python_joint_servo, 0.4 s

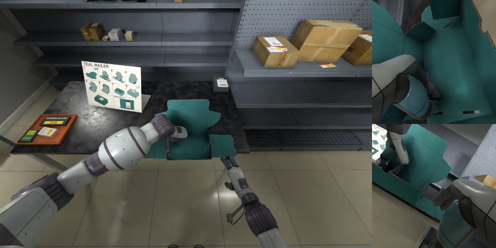R joints -20 20 -5 127 -12 -16 30, 425 -204 757, 55 13 -83, 82 8 56, 105, tips 21 -5 153, 30 121 155, 6 120 154. L joints 49 34 -56 107 30 -69 -13, 618 68 754, 21 34 -92, -45 87 22, 0, tips 20 -45 153, 30 -65 153, 6 -63 153. Torso joints 510. Base. Head 0 52. Camera 168 -1 1475, 62 0 -78, 0 -100 0
right.servo_j([-0.355, 0.355, -0.088, 2.212, -0.213, -0.271, 0.515])
right.gripper.move(0.105)
right.move_thumb(0.021, -0.005, 0.153)
right.move_index(0.030, 0.121, 0.155)
right.move_middle(0.006, 0.120, 0.154)
left.servo_j([0.851, 0.590, -0.978, 1.874, 0.519, -1.200, -0.234])
left.gripper.move(0.000)
left.move_thumb(0.020, -0.045, 0.153)
left.move_index(0.030, -0.065, 0.153)
left.move_middle(0.006, -0.063, 0.153)
torso.move(0.510)
base.move(0.000, 0.000, 0.000)
head.move(0.000, 0.902)

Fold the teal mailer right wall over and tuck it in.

right.servo_j([-0.349, 0.122, 0.012, 1.953, -0.308, 0.178, 0.472])
right.gripper.move(0.104)
right.move_index(0.030, 0.120, 0.155)
left.servo_j([0.848, 0.589, -0.987, 1.858, 0.513, -1.196, -0.241])
left.move_thumb(0.023, -0.059, 0.149)
left.move_index(0.030, -0.062, 0.152)
left.move_middle(0.006, -0.060, 0.152)
torso.move(0.509)
